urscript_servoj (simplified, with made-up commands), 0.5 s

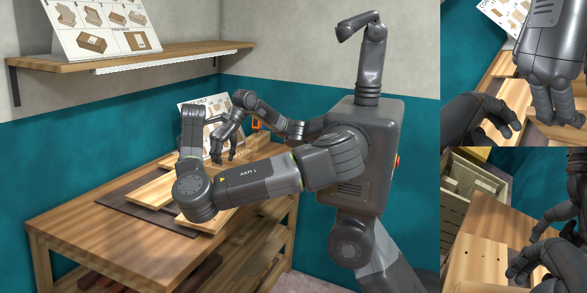R joints 58 29 -43 108 74 -88 -7, 433 -53 208, -2 0 -100, 35 94 0, 37, tips 15 21 124, 23 73 125, 6 73 125, -10 40 66, -21 39 59. L joints 68 28 -55 99 67 -76 15, 499 27 212, -6 -9 -99, -68 73 -2, 36, tips 15 -22 124, 23 -74 125, 6 -73 125, -10 -40 66, -21 -39 60. Torso joints 313. Base. Camera -106 1038 689, 43 -84 -34, -88 -47 3
right: servoj([1.0098, 0.5042, -0.7530, 1.8930, 1.2860, -1.5282, -0.1271])
right: rq_move(157)
right: set_thumb([0.015, 0.021, 0.124])
right: set_index([0.023, 0.073, 0.125])
right: set_middle([0.006, 0.073, 0.125])
right: set_ring([-0.010, 0.040, 0.066])
right: set_little([-0.021, 0.039, 0.059])
left: servoj([1.1833, 0.4913, -0.9676, 1.7281, 1.1741, -1.3240, 0.2622])
left: rq_move(158)
left: set_thumb([0.015, -0.022, 0.124])
left: set_index([0.023, -0.074, 0.125])
left: set_middle([0.006, -0.073, 0.125])
left: set_ring([-0.010, -0.040, 0.066])
left: set_little([-0.021, -0.039, 0.060])
set_torso([0.313])
set_base([0.000, 0.000, 0.0000])

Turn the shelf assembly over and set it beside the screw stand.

right: servoj([1.0218, 0.5008, -0.7571, 1.9103, 1.0791, -1.5396, 0.2271])
right: rq_move(155)
right: set_thumb([0.015, 0.020, 0.124])
right: set_middle([0.006, 0.073, 0.126])
right: set_ring([-0.010, 0.040, 0.067])
right: set_little([-0.021, 0.039, 0.060])
left: servoj([1.1611, 0.5650, -0.9393, 1.8356, 1.0130, -1.4114, 0.6604])
left: rq_move(153)
left: set_thumb([0.015, -0.020, 0.124])
left: set_index([0.024, -0.073, 0.125])
left: set_middle([0.006, -0.074, 0.125])
left: set_little([-0.022, -0.039, 0.060])
set_base([0.000, 0.000, 0.0001])
